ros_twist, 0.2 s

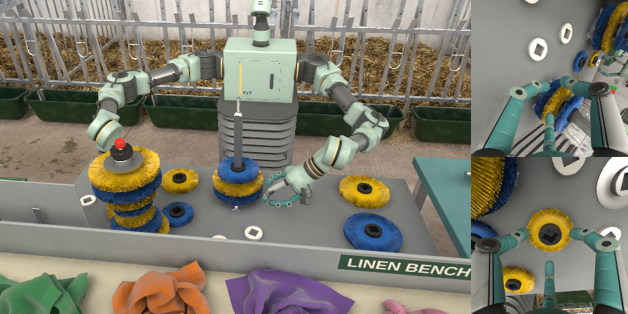R 597 -401 70, 0 0 -100, -62 -79 0, 74, tips 0 -45 147, 39 22 147, -39 23 147. L 605 69 107, 1 -68 -74, 61 -58 54, 57, tips 0 28 146, 7 -4 147, -63 -37 147. Base. Camera 1411 49 807, -82 -9 -57, -11 99 0

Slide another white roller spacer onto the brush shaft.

right_twist: {linear: {x: 0.000, y: 0.000, z: 0.000}, angular: {x: 0.00, y: 0.00, z: 0.00}}
right_gripper: {position: 0.074}
right_thumb: {thumb_x: 0.000, thumb_y: 0.000, thumb_z: 0.000}
right_index: {index_x: 0.000, index_y: 0.000, index_z: 0.000}
right_middle: {middle_x: 0.000, middle_y: 0.000, middle_z: 0.000}
left_twist: {linear: {x: 0.147, y: 0.041, z: -0.128}, angular: {x: -0.09, y: -0.34, z: -0.03}}
left_gripper: {position: 0.057}
left_thumb: {thumb_x: 0.000, thumb_y: 0.000, thumb_z: 0.000}
left_index: {index_x: 0.000, index_y: 0.000, index_z: 0.000}
left_middle: {middle_x: 0.000, middle_y: 0.000, middle_z: 0.000}
cmd_vel: {linear: {x: 0.000, y: 0.000}, angular: {z: 0.00}}
